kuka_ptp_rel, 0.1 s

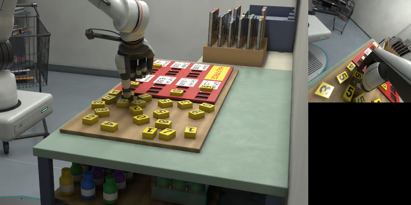R joints 13 19 98 3 101 -158, 531 12 900, 0 3 -100, -23 97 3, 11, tips 21 42 176, 24 88 178, 7 62 101, -14 57 91, -30 56 82. Torso joints 396. Base. Camera 949 -1244 1319, -24 91 -33, 96 26 2

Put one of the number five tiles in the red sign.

PTP_REL {A1 0.06, A2 -0.37, A3 -0.55, A4 -0.56, A5 1.07, A6 -0.02}
GRIP(0.0)
SET_middle({middle_x 0.8, middle_y 0.2, middle_z -1.2})
SET_ring({ring_x 0.0, ring_y -0.1, ring_z -1.6})
SET_little({little_x 0.1, little_y 0.0, little_z -1.5})
